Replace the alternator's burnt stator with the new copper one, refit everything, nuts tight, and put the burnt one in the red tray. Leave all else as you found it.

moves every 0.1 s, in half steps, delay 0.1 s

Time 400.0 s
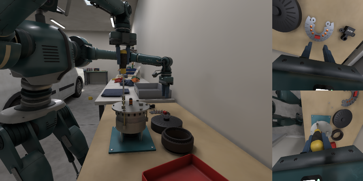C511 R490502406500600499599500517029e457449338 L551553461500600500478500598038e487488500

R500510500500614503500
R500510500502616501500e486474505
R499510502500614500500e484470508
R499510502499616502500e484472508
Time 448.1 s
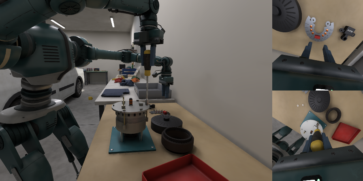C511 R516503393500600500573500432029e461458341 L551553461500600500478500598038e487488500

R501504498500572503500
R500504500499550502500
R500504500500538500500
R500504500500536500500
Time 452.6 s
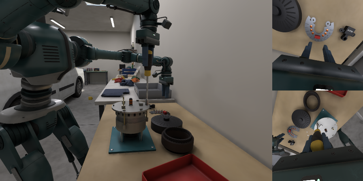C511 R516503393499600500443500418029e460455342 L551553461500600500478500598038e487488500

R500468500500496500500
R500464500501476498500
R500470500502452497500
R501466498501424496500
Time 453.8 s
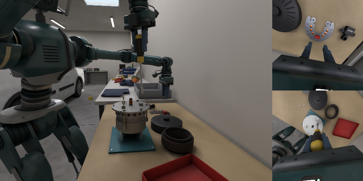C511 R505490384506600504594496467029e455454327 L551553461500600500478500598038e487488500

R462500471496392492500e480512450
R463500472496394492500e479516452
R463500472494394491500e481518456
R462500471493392490500e480518457
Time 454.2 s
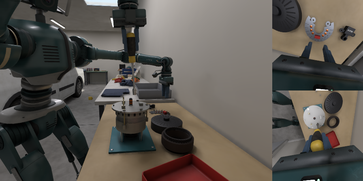C511 R498490379508599506593490536029e451457317 L551553461500600500478500598038e487488500

R462500471493392490500e480520460
R463502472493392490500e479520462
R468504473491392488500e473510462
R474514481490394490500e476504469
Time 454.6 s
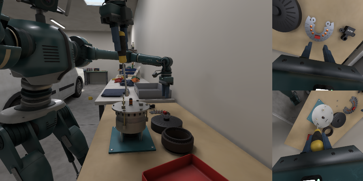C511 R490490372511599507538489592029e446461308 L551553461500600500478500598038e487488500

R482522487490396490500e484514475
R490532493490398487500e492526481
R497538498491404488500
R500532500492426491500
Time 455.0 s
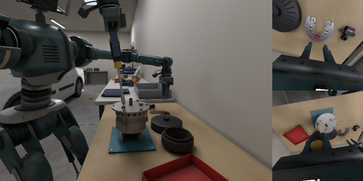C511 R488498371513599509457497590029e444466303 L551553461500600500478500598038e487488500

R500522500495448494500
R500510500497474498500
R500504500498492499500
R500500500
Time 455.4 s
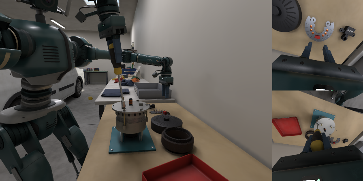C511 R488500371514599509443500582029e444468303 L551553461500600500478500598038e487488500

hold
R500498500500500500500
R500502500
R502506501
R500510500
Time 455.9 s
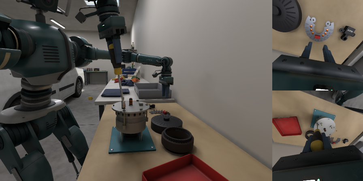C511 R488501371514599509443500582029e444469303 L551553461500600500478500598038e487488500

R500512500
R500510500
R498506499
R496502499
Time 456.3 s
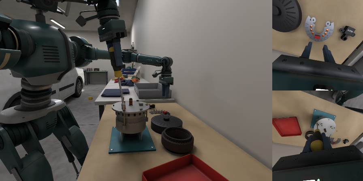C511 R488503370514599509443500582029e444470302 L551553461500600500478500598038e487488500

R494502498
hold
hold
hold
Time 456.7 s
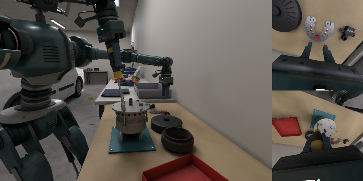C511 R487503370514599509443500582029e443470302 L551553461500600500478500598038e487488500

R500500500
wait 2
R502498501
R503496502499500502500
R503500502
R502506501
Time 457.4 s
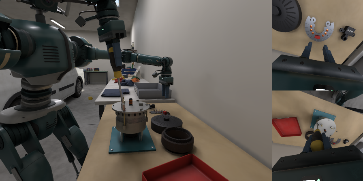C511 R488503371513599509443500582029e444470303 L551553461500600500478500598038e487488500

hold
hold
hold
R501502498
R501500498
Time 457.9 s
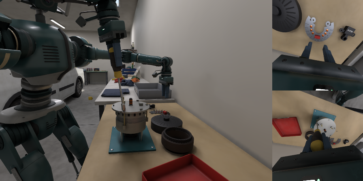C511 R488503371513599509443501582029e444470303 L551553461500600500478500598038e487488500

hold
hold
R498500499
R495500496
hold
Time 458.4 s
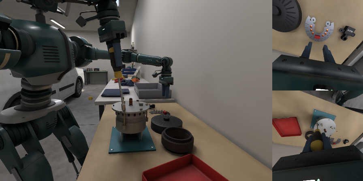C511 R488503370514599509443500582029e444470302 L551553461500600500478500598038e487488500

R497502498
hold
R500502500
hold
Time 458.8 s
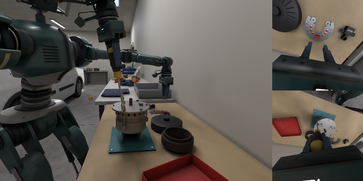C511 R487503370514599510443500582029e443470302 L551553461500600500478500598038e487488500

hold
hold
R503502502499506502500
R510500507499510504500
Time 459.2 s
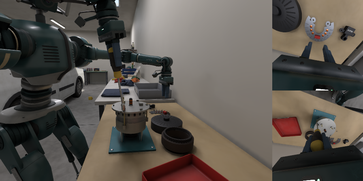C511 R488503371513599509445500583029e444470302 L551553461500600500478500598038e487488500

R516500512497508508500
R522500514494508511500
R520500513495534514500
R517500510497564510500
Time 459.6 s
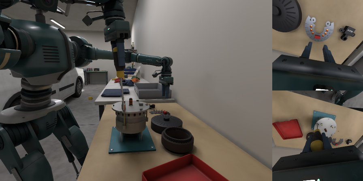C511 R491502373505600503462499592029e449468309 L551553461500600500478500598038e487488500

R508502506500578507500e504484511
R503504502502582504500
R503504500503582502500
R503504500503582502500
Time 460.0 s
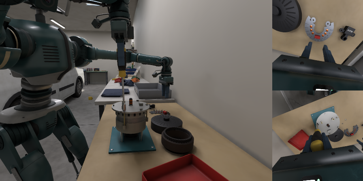C511 R492503374503600502521497598029e450465311 L551553461500600500478500598038e487488500

R503506502499580504500
R505500504498574506500
R503500502498548503500
R500500500499518502500
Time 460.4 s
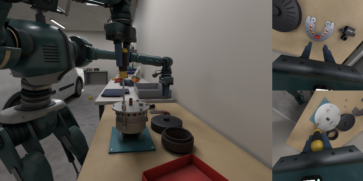C511 R493503374502600500560499580029e450463312 L551553461500600500478500598038e487488500

hold
hold
R502502501499544502500
R503502502499588504500e500484507
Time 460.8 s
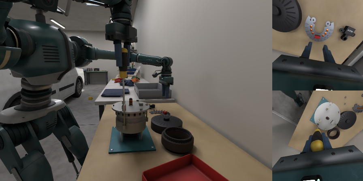C511 R493503374501600500570499572029e450463312 L551553461500600500478500598038e487488500

R502502501499604504500
R500502500498604503500
R500502500499606502500
R498502499500608503500
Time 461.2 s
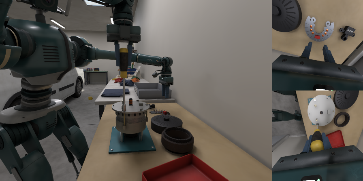C511 R493503374500600499600500493029e450459313 L551553461500600500478500598038e487488500

R498502499500608503500
R500502500500608503500e492480501
R500502500500608503500
R500502500500602503500
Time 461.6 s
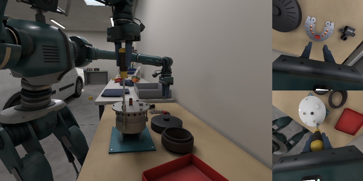C511 R493503374500600500566500425029e448456314 L551553461500600500478500598038e487488500

R500502500500580503500
R500502500500554503500
R500502500500542500500
R500502500500538500500
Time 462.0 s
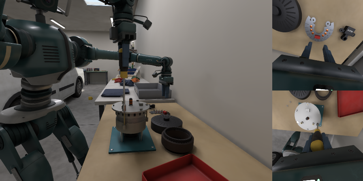C511 R493503374500600500533500405029e447454314 L551553461500600500478500598038e487488500

R500502500502538501500
R500502500502538501500
R500502500502538501500
R500502500502538501500
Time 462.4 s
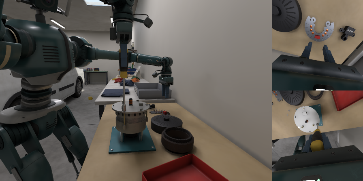C511 R493503374500600500511500401029e447452314 L551553461500600500478500598038e487488500

R500502500502540501500
R500502500502540501500e494488501
R500502500502538501500
R500502500500536500500
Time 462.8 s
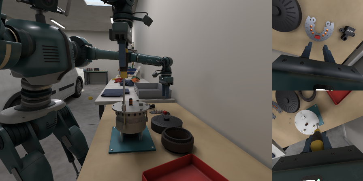C511 R493503374500600500481500402029e446450314 L551553461500600500478500598038e487488500

R500502500500524500500
hold
hold
R500502500502524501500
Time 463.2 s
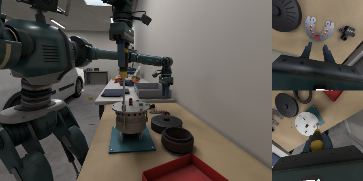C511 R493503374500600500474500403029e446450315 L551553461500600500478500598038e487488500

R500500500502542501500
R500500500502550501500
R500502500502552501500
R500502500502552501500
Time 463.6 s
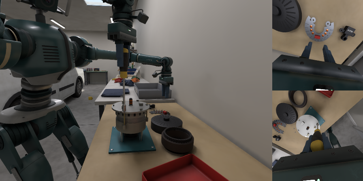C511 R493503374500600500443500418029e445448315 L551553461500600500478500598038e487488500

R500502500502548501500
R500502500502536501500
R502502501500524500500
R502502501500518500500
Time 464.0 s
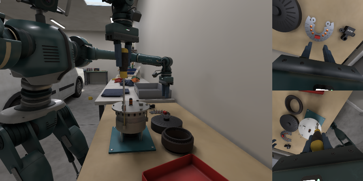C511 R493503374500600500427500431029e444447315 L551553461500600500478500598038e487488500

R500502500502518501500
R501502498502518501500
R501502498502516501500
R501502498502512501500
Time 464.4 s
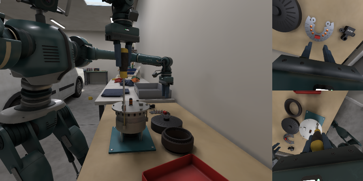C511 R493503374500600500422500438029e444446315 L551553461500600500478500598038e487488500

R500502500502510501500
R500500500500500500500
hold
hold
hold
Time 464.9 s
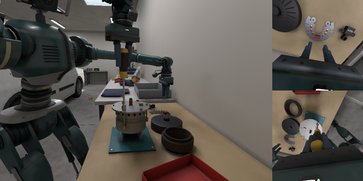C511 R493503374500600500422500438029e444446315 L551553461500600500478500598038e487488500

hold
R500496500
R500484500
R500466500
R500452500
R499446494500502500500
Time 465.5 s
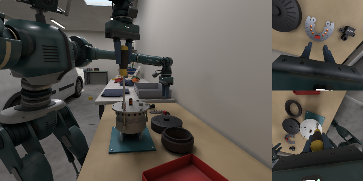C511 R493499374500600500422500438029e443444316 L551553461500600500478500598038e487488500

R499456462500506500500
R495472424500506500500
R492492398500506500500
R492506388500506500500 L500504500
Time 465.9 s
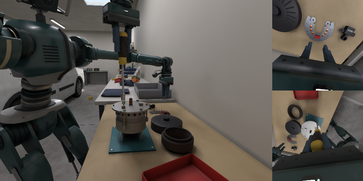C511 R492491360500600500419500441029e437444308 L551553461500600500478500598038e487488500

R491512386500506500500 L500524500
R491514383500506500500e448522446 L500546500
R492512388500506500500 L501568498
R493508400498506499500 L500578500
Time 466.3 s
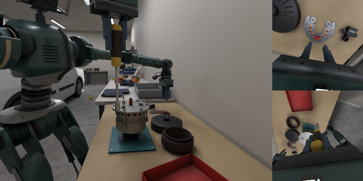C511 R491493338500600501417500445029e426450296 L551560461500600500478500598038e488491499

R494508422 L500568500500498500500
R496506449499502502500 L500546500
R498502476499502502500 L500522500
L500508500
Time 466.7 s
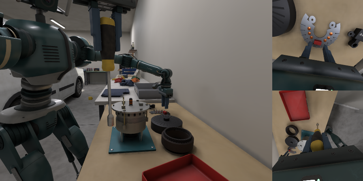C511 R490495323500600500415500447029e421453292 L551573461500600500477500597038e488497497

R500498500
hold
L500502500
L502518501
L500532500500502500500
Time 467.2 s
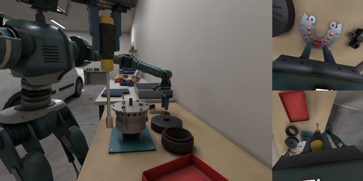C511 R490494323500600500415500447029e421453292 L551574461500600500477500597038e488497496

L500538500
L502530501
L499518502
hold
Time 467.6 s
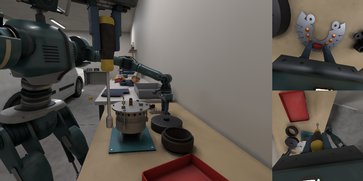C511 R490494323500600500415500447029e421453292 L551581461500600500478500598038e488500494

L500500500
L500500500500500500462
hold
hold
hold
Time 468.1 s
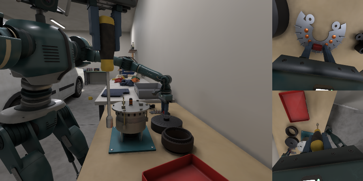C511 R490494323500600500415500447029e421453292 L551581461500600500478500598032e488501494

hold
hold
hold
hold
L500472500
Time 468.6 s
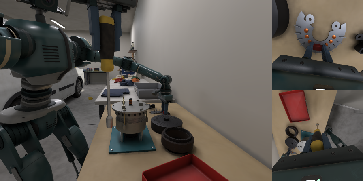C511 R490494323500600500415500447029e421453292 L551581461500600500478500598029e488500494

L500442500
L500410497
L494390491
L490382477
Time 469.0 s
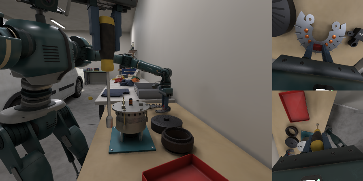C511 R490494323500600500415500447029e421453292 L551563460500600500478500598029e488492499

L482386464
L473396447500502500500
L463410432500504500500
L457426415500504500500
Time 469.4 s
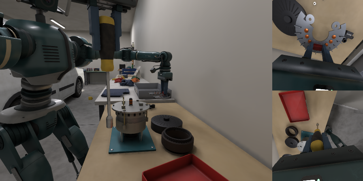C511 R490494323500600500415500447029e421453292 L544539447501600500480500598029e488483499

L452442404499506502500e514470465
L450458397499506502500e515476456
L448468396500506500500e516482449
L445474393e517482438
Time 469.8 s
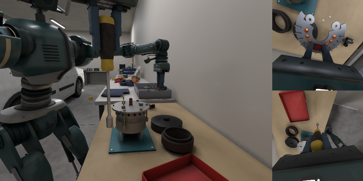C511 R490495323500600500415500447029e421453292 L533530425501600500484500599029e491478490

L445474393500504500500
L446474392499506502500
L446476392499506502500
L449490399500506500500
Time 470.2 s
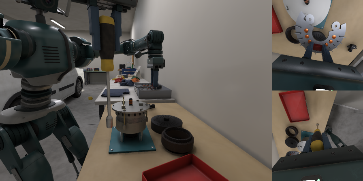C511 R490494323500600500415500447029e421453292 L522526404500600500487500599029e494475474

L457506415500506500500
L473526447
L488536476500502500500
L498524496
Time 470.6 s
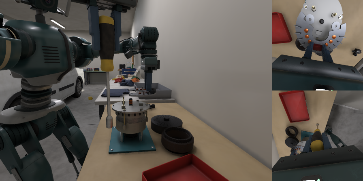C511 R490494323500600500415500447029e421453292 L516530392500600500490500599029e495477464

L500508500
hold
hold
L480500500499502502500
L460504500
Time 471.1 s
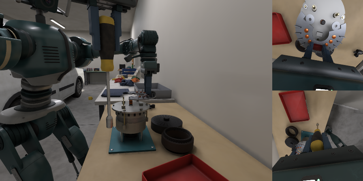C511 R490495323500600500415500447029e421453292 L516532392500600500490500600029e495477464

L460512497498502499500
L472518497
L487520500
L494516501500500503500
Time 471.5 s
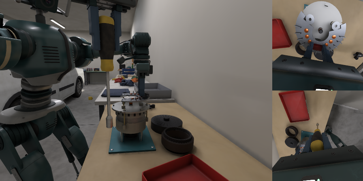C511 R490494323500600500415500447029e421453292 L508535391501600499492501600029e495479466

L500514500
L500514500
L500514500
L500514500
